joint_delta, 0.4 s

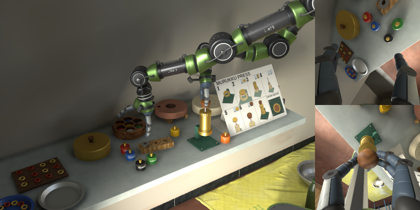R joints -33 32 63 39 -92 97, 531 156 243, 0 -3 -100, 49 -87 2, 40, tips 0 -29 145, 12 28 145, -12 29 146. L joints 23 56 21 -5 -87 -23, 730 483 242, 48 0 -88, -88 0 -48, 126, tips 0 75 145, 12 -74 147, -12 -74 147. Torso joints 827. Base. Camera -75 1693 1061, 44 -78 -45, -88 -48 -4

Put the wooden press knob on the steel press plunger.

R500501475499514487485t500527489i500479494m500478494 L500519463500518502500 T499 B500500500
